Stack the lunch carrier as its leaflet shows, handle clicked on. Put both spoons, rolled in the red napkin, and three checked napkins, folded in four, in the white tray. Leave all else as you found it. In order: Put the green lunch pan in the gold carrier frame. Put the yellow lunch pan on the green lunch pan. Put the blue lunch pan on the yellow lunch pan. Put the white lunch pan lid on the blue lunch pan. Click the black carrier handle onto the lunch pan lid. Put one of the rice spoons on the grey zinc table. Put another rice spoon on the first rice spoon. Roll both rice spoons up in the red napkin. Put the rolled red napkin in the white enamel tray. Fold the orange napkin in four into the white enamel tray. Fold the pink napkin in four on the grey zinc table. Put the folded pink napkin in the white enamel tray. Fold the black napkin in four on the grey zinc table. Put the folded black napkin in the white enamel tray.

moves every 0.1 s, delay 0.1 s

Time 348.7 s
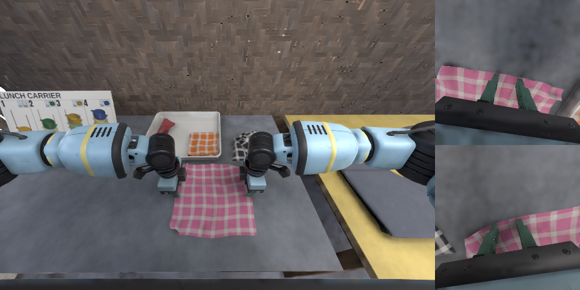C546 R529627313500600500500500400036e600550291 L464627312500600500500500600034e394549288 E500546

R500505500
R500502500500500500497
R500502500500500500496
hold
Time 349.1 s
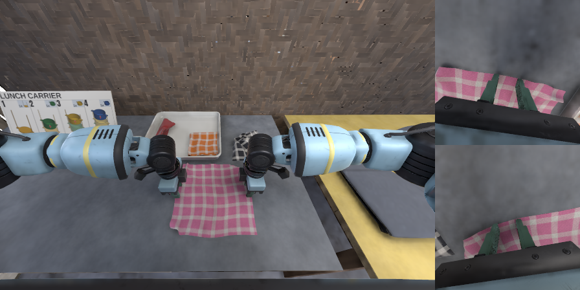C546 R529628313500600500500500400033e600551291 L464628312500600500500500600034e395550288 E500546

R500502500500500500503
hold
hold
R500502500500500500493 L500502500500500500495
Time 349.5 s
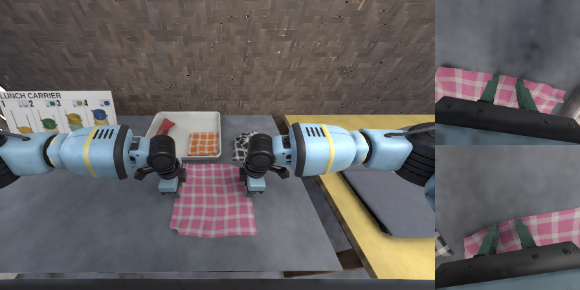C546 R529628313500600500500500400036e600551291 L464628312500600500500500600034e395550288 E500546

hold
hold
hold
R500502501500500500496 L500502500500500500495
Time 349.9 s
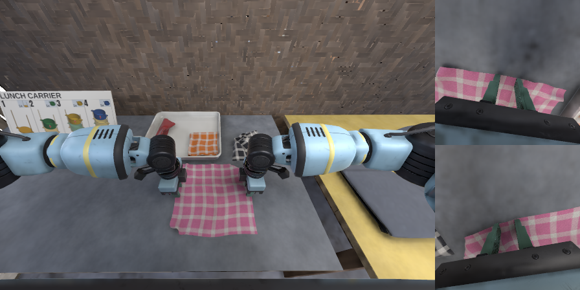C546 R529628313500600500500500400029e600551291 L465628312500600500500500600029e395550288 E500546

hold
hold
R500502500500500500494 L500502500500500500494
hold
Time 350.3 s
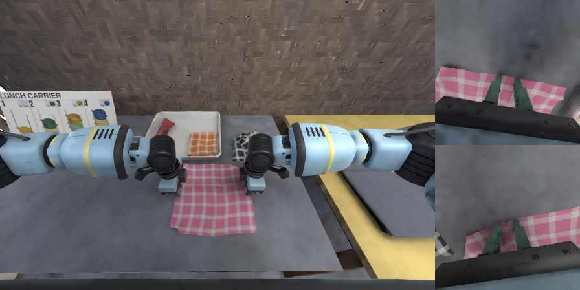C546 R529628313500600500500500400019e600551291 L465628312500600500500500600019e395550288 E500546

hold
hold
R501502500500500500495 L500502500500500500495
hold
hold
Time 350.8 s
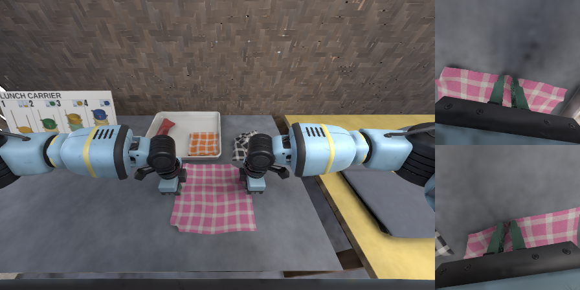C546 R529628313500600500500500400014e600551291 L465628312500600500500500600014e395550288 E500546

R500502500500500500495 L499502500500500500495
hold
hold
R500502500500500500497 L500502500500500500497
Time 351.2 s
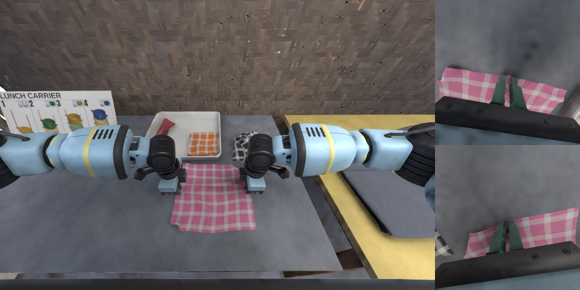C546 R529628313500600500500500400008e600551291 L464628312500600500500500600009e394550288 E500546

hold
L500502500500500500495
hold
hold
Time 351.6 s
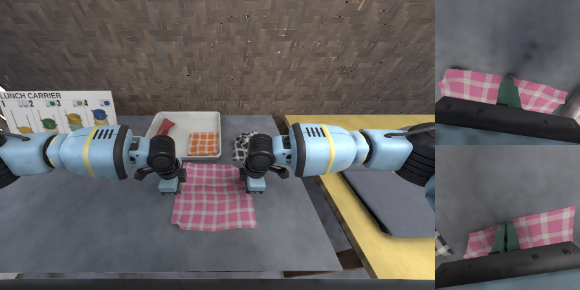C546 R529628313500600500500500400003e600551291 L465628312500600500500500600000e394550288 E500546

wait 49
L499498500
L499495500
L500492500
R501502500 L501491500500500500540
L500489500
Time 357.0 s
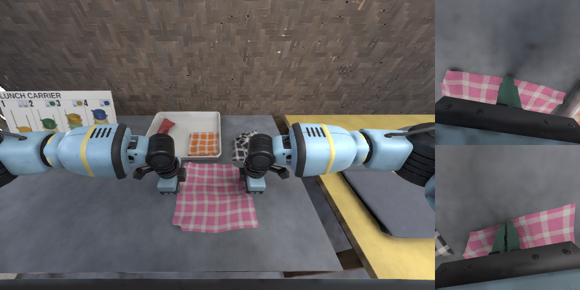C546 R529628313500600500500500400002e600551291 L464626312500600500500500600000e394549288 E500546

L500489500
L500493500
hold
hold
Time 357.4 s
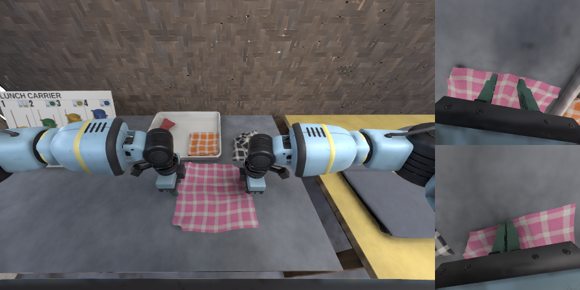C546 R529628313500600500500500400002e600551291 L464622312500600500500500600040e394548288 E500546

L503504504
L505507508
L504508506
L501508502
